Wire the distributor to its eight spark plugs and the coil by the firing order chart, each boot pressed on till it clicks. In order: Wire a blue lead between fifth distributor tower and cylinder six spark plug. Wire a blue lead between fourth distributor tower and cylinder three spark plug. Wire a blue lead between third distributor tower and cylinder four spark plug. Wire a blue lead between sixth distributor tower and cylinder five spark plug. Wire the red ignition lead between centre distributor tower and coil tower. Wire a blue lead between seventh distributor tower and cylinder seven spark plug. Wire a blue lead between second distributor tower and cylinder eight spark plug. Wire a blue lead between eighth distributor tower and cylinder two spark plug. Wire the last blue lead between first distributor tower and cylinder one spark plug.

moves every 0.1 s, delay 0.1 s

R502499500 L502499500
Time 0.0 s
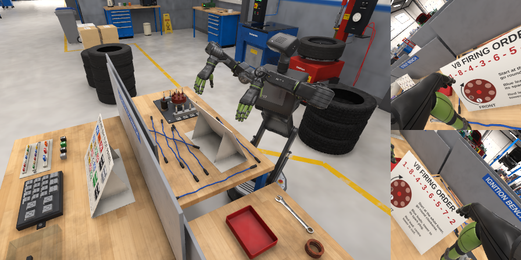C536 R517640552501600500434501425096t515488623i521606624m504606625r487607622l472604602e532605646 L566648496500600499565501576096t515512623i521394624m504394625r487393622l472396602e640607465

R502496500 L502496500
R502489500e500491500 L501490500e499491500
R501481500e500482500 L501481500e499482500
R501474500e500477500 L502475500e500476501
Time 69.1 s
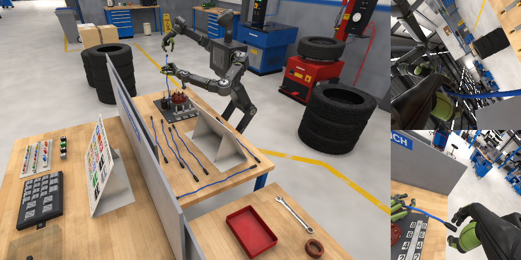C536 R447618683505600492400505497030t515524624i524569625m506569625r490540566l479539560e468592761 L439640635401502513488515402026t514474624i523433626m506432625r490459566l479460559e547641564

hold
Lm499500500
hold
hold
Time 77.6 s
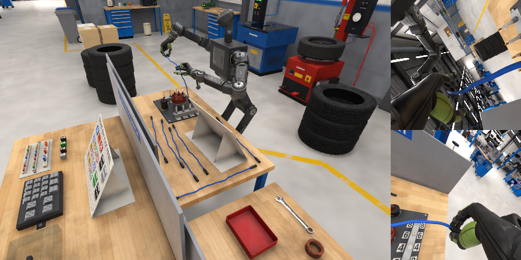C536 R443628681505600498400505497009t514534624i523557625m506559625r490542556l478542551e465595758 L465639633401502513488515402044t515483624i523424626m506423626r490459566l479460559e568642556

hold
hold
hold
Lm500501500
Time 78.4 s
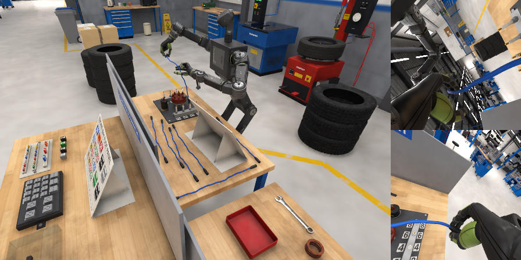C536 R443628681505600498400505497009t514534624i523557625m506559625r490543556l478542551e465595758 L465639633401502513488515402044t515483624i523424626m506423625r490459566l479460559e568642556

Lm500501500
R501494500498500500500
R502485499495501500500
R502477499493502499500
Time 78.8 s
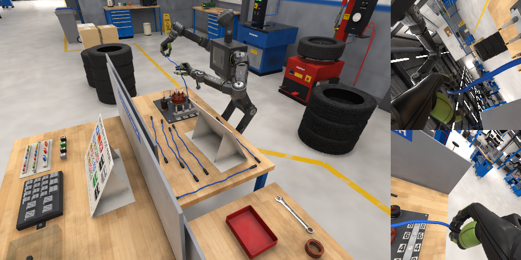C536 R443626680505600496400505496009t514534624i523557625m506559625r490543556l478542551e465595758 L465639633401502513488515402044t515483624i523424626m506424625r490459566l479460559e568642556

R502472499491503498500
R502469498489504498500e505492504
R503468497488504499500e505491504
R503469496488504498500
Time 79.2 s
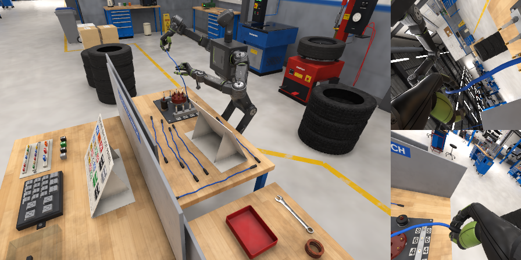C536 R444615679507598481400507500009t514534624i523557625m506558625r490543556l478542551e467592759 L465639633401502513488515402044t515483624i523424626m506424625r490459566l479460559e568642556

R502470495487503498500
R501473494487503498500 Lm501501499
R502476493487504498500
R502479492487504498500i499491496m500493497
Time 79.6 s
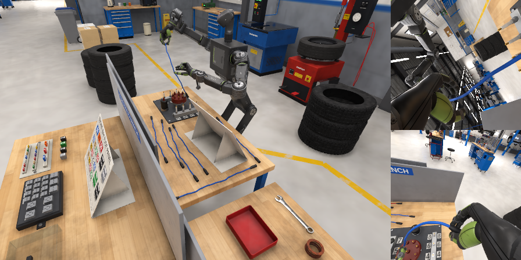C536 R444603676509593463401511504009t515534624i523557625m506558624r490543556l478542551e468590760 L465639633401502513488515402043t515483624i523424626m506425625r490459566l479460559e568642556

R501482492486504498500 Lm500499501
R501484492486504498500
R501485491487504497500
R501484491487504497500
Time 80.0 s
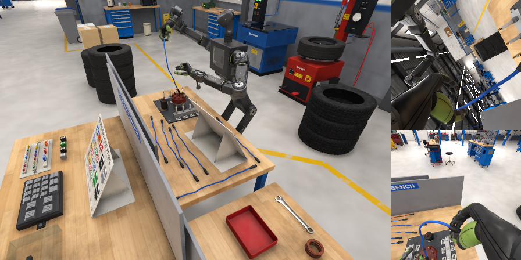C536 R444595671508583445401515508008t515534624i524557625m506558624r490543556l478542551e468591761 L465639633401502513488515402044t515483624i523424626m507424625r490459566l479460559e568642556

R501484491487503498500
R501485491487503498500t501508497i499496499m500497499e501500502
R501485491487504498500t501508497
R501488493490503499500i499495499
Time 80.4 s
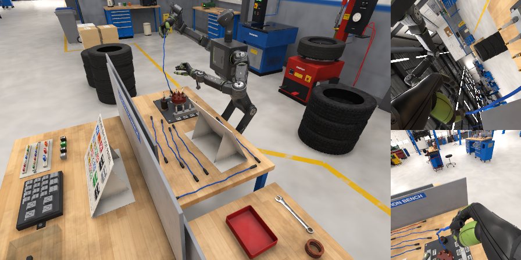C536 R443589666508571430403520510000t516544621i523553623m506552622r490543556l478542551e468591761 L465639633401502513488515402044t515483624i523424626m507424626r490459566l479460559e568642556

R502494497495501500500t499495504i501500502m500501503r500497510l501497508
Rt499496503
R501499500t499498502i501497501m500499502
Rt500503501i500495500m500496501
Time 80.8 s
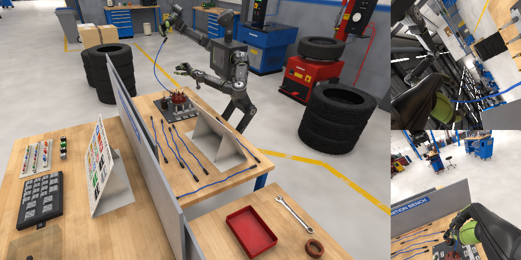C536 R443586665506566425403521510000t515541624i524553626m506553625r490540565l479539558e468591762 L465639633401502513488515402044t515483624i523424626m507424626r490459566l479460559e568642556

Ri500494499m500495500
Rt501506498i499496498m500497498l500501500
Rt500505498i499498499m500498498r500500499l500501499
Rt501510497i498497499m500496498r500500498
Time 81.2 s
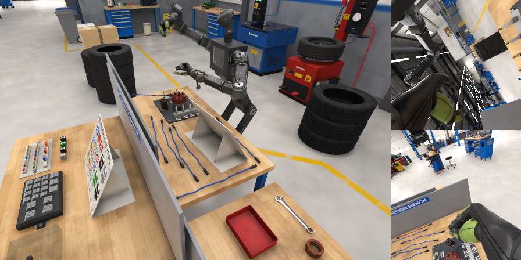C536 R443586664506566425403521510000t515542625i524550625m506551625r490540566l479539559e468591762 L465639633401502513488515402044t515483624i523424626m507424626r490459566l479460559e568642556

Rt502518493i497492497m499492496r500500497l500500497
Rt501508497i499496498m499496498r500500497l501501497
Rt500502499i500499499m500499499r500500497
Rr500501498l500500499
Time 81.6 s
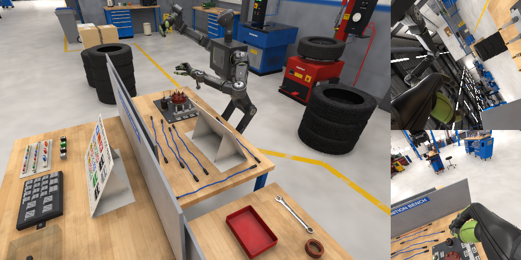C536 R443586665506566425403521510000t515543624i524550625m506550625r490540563l479540556e468591761 L465639633401502513488515402044t515483624i523424626m507424626r490459566l479460559e568642556

Rt500504499i499498499m500498499
hold
hold
Rt501504498
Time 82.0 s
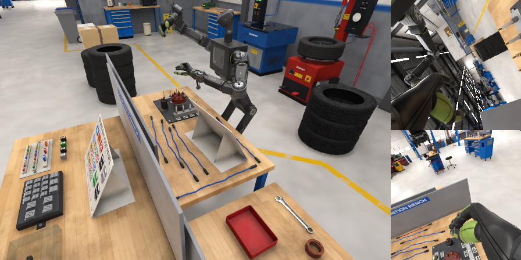C536 R443586665506566425403521510000t515543624i524551625m506551625r490541561l478540555e468591761 L465639633401502513488515402044t515483624i523424626m507424626r490459566l479460559e568642556

hold
hold
hold
Rr500500499
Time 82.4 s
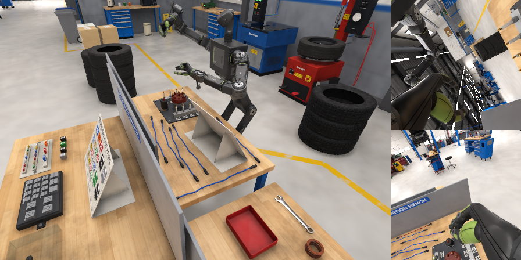C536 R443586665506566425403521510000t515543624i524551625m506551625r490541561l478540555e468591761 L465639633401502513488515402044t515483624i523424626m507424626r490459566l479460559e568642556

hold
hold
hold
hold
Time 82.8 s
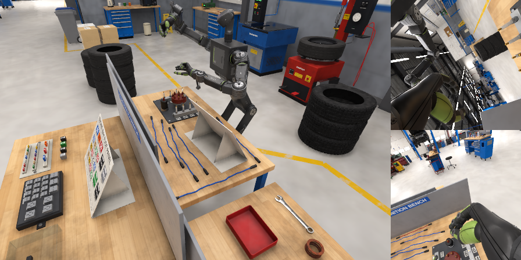C536 R443586665506566425403521510000t515543624i524551625m506551625r490541560l478540555e468591761 L465639633401502513488515402044t515483624i523424626m507424626r490459566l479460559e568642556

hold
hold
hold
hold
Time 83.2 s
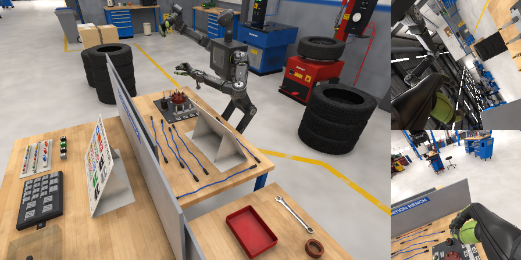C536 R443586665506566425403521510000t515543624i524551625m506551625r490541560l478540555e468591761 L465639633401502513488515402044t515483624i523424626m507424626r490459566l479460559e568642556

hold
hold
hold
hold
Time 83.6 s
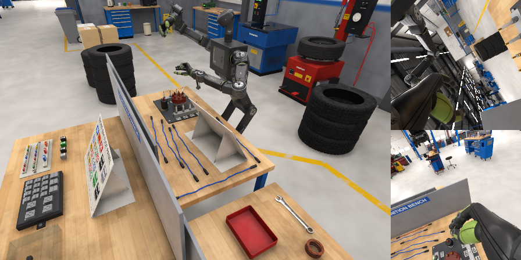C536 R443586665506566425403521510000t515543624i524551625m506551625r490541560l478540555e468591761 L465639633401502513488515402044t515483624i523424626m507424626r490459566l479460559e568642556

R499503511501503497500 L503497496503498497500t500498500i500503500m500503500
R496508523501507494500t500501500i500501500m500501500r500500501 L504495492506495494500t500495500i500505500m500506500
R493512533502510491500t500493501i501508501m500508501r500500502l500500502 L505494489508493491500i500505500
R491514538503512489500t500486501i501514501m500514500r500499505 L506493487510493490500t500496500i500505500m500506500
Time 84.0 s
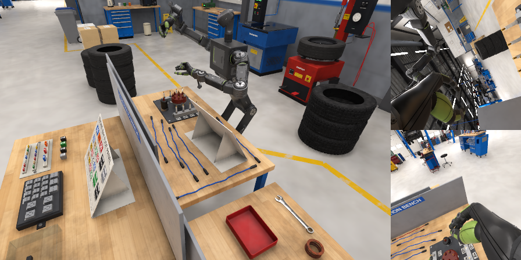C536 R442588669506567426404525515000t515542624i524551625m506551625r490541561l478540555e469592764 L466638631401506509492520402039t515481624i523427626m507427626r490459566l479460559e570641556

R489515542503513488500t500485500i500514500m500514500 L506492484511492488500t500496500i500504500
R489516543503514488500r500500502l500500502 L506493483512491488500
R488517544504514488500r500500501 L506492483512490488500t500499500m500502500
R489517543504514487500e510507517 L506492483511491488500t500493499i500505499m499504499r500500499l500500499
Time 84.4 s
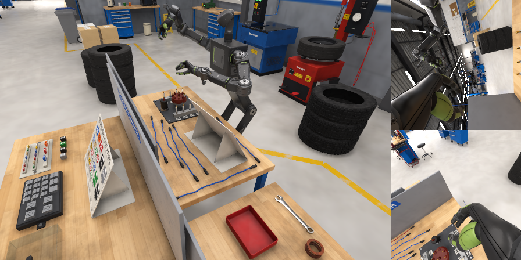C536 R438595687503569428415540534023t515528624i524566626m506566625r490540565l478540558e472597772 L468636624402522500508535407029t516476624i523432626m507432626r490459566l479460559e575637554

R489517543503514487500l501500501 L506491483511491488500t500497499i500502499m500501499l500501500
R489516544503514488500 L506492483512491487500t499499500i500499500m500499500r500501500
R489517543504514488500 L506492483512491487500r500500501
R489516542504513488500 L506492482512491488500
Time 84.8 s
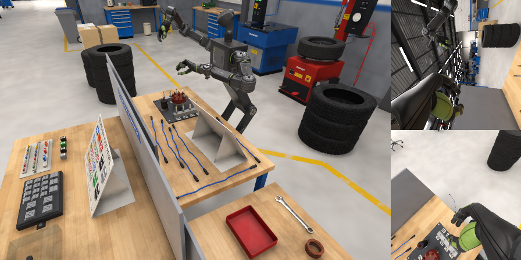C536 R432603706502572430433552552026t515526624i524567626m506567626r490540566l479540559e477601780 L471634617409540492528548417023t515472624i523434625m506434625r490460566l478461559e580630552

R490514538503512489500 L506492481511491488500m500499500
R492512532503510491500 L506492481511492488500
R495508523502507494500 L509491479511493487500
R497505514501505496500 L512491478511495487500
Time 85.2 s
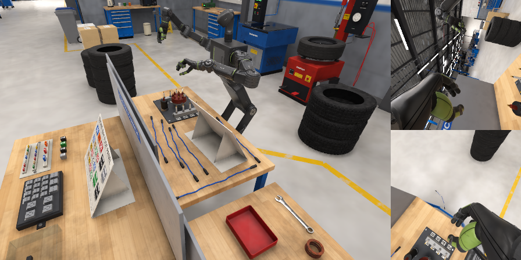C536 R427610723502575434454559566026t515526624i524567626m506567626r490540566l479540559e479604783 L474631608420559490549555432026t515473624i523433625m506433625r490460567l478461559e584623552

R499502506501503498500 L515491478510498487500
L516492478509501488500
L517492478509502489500
L520491476510503488500e518504502
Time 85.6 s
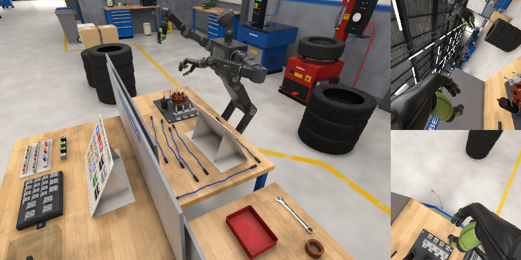C536 R427611726501575434458560568026t515526624i524567626m506567626r490540566l479540559e479605784 L479629600431572497559554440026t515473624i523433625m506432625r490460567l478461559e593616552

L523490474510504486500
L524491473510506485500
L524490474511506486500
L522491476510505487500
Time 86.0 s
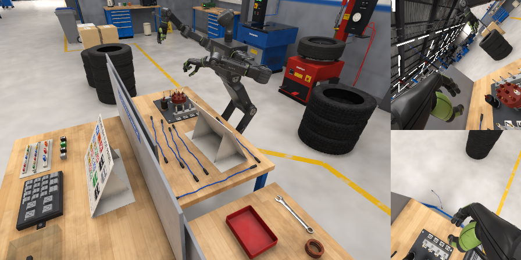C536 R427611726501576435458560568026t515526624i524567626m506567626r490540566l479540559e479605784 L489626589447584512566550444026t515473624i523433625m506432625r490460567l478461559e600617553

L518492480508504489500
L513494487506503492500
R501499501 L508496492504502495500
L504498496
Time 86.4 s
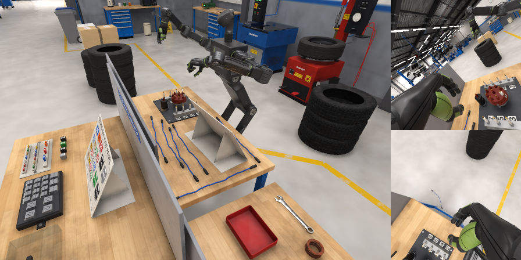C536 R427611726501576435458560568026t515526624i524567626m506567626r490540566l479540559e479605784 L498623581463589526571546446026t515473624i523433625m506432625r490460567l478461559e601617554

L502499499500500499500
hold
hold
hold
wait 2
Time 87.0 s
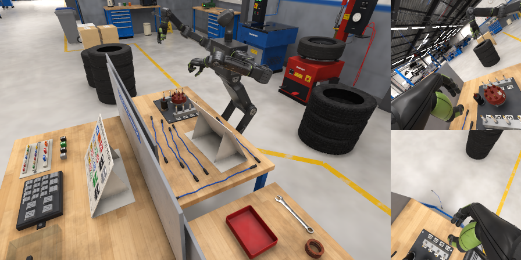C536 R427611726501576435458560568026t515526624i524567626m506567626r490540566l479540559e479605784 L498623580464589527571545446026t515473624i523433625m506432625r490460567l478461559e601617554

R501499499
R500500498500498501500
R499501496501497501500
R499502494501497502500
R498503492501496503500
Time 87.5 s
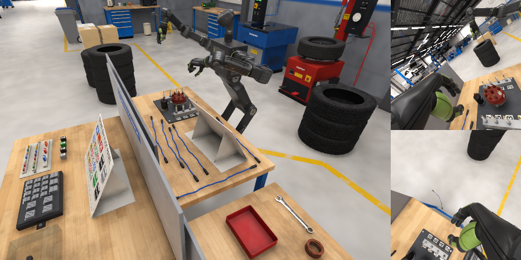C536 R426612725502576435455559567026t515526624i524567626m506567626r490540566l479540559e479605783 L498623580464589527571545446026t515473624i523433625m506432625r490460567l478461559e601617554

R497504491501494503500e495504496
R497505489501493503500e493506494
R496506487501492504500e493507494
R496506486501492505500e493508494
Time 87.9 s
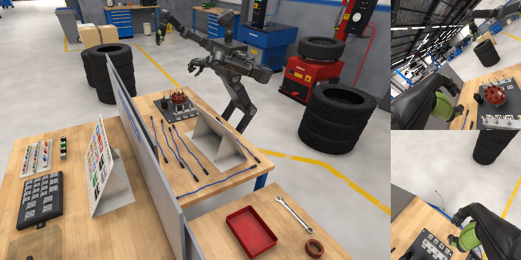C536 R424614720505577437447556564026t515526624i524567626m506567626r490540566l479540559e477606782 L498623580464589527571545446026t515473624i523433625m506432625r490460567l478461559e601617554

R496507484501491505500e493508494
R495509483500490506500e492510493
R495511482500489506500e492513493
R496512482500489506500e492516493
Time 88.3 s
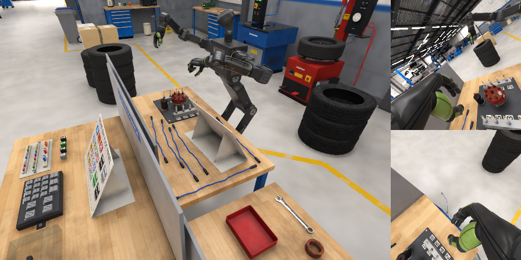C536 R422618713508578438434550556026t515526624i524567626m506567626r490540566l479540559e474610779 L498623580464589527571545446026t515473624i523433625m506432625r490460567l478461559e601617554

R496512482500488506500e492516492
R496513481500488507500e493519493
R496515481500488507500e493521493
R496515483499488508500e495522493 Le499499500
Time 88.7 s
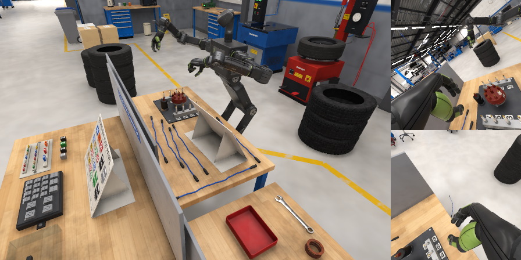C536 R420625705511579440421544543026t515526624i524567626m506567626r490540566l479540559e471617776 L498623580464589527571545446026t515473624i523433625m506432625r490460567l478461559e601617554

R496516484498488508500e496523493
R497517485498489508500e497526493
R497518487498489508500e499527494
R496519490498490509500e502529496
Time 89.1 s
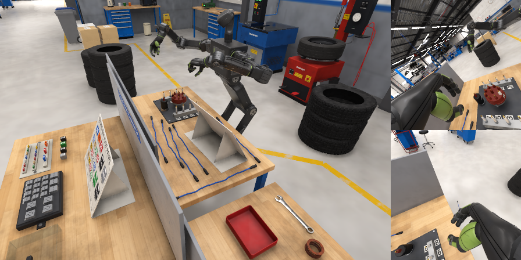C536 R418632698513579441410535527026t515526624i524567626m506567626r490540566l479540559e469627773 L498623580464589527571545446026t515473624i523433625m506432625r490460567l478461559e601617554

R496519493497491509500e504531496
R497519496497492509500e507533497
R496520500498493510500e510533499
R496521505499495510500e513532501
